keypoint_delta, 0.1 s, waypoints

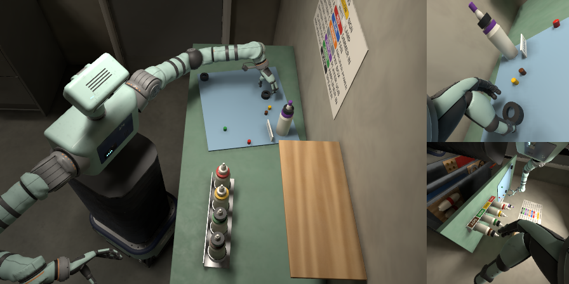R -305 1058 241, 76 53 -37, 44 0 90, 81, tips 13 -10 103, 18 89 104, 3 90 105. L 262 1240 1136, 0 100 0, -77 0 64, 58, tips 12 -4 105, 21 -75 105, 5 -74 105. Base. Camera 1306, 0 83 55, 100 0 0

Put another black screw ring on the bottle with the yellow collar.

R499501500501498499501499499t500500500i500500500m500500500 L501504504500499501499500500t500500500i500501500m500501500 B500500499
